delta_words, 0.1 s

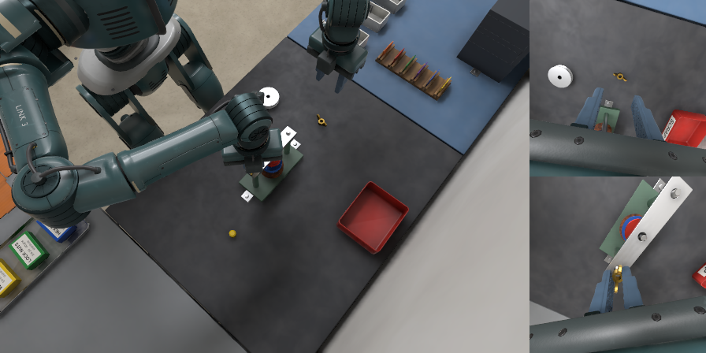R -37 727 296, 0 100 0, 99 0 11, 14. L 132 701 491, 0 100 -1, 76 -1 -65, 41. Base. Camera 864, -2 94 35, 100 2 0

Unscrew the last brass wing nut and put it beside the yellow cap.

R left 1 up 10 near 20 cw 6 close 7 L left 21 near 24 tipaway 0 B500500500
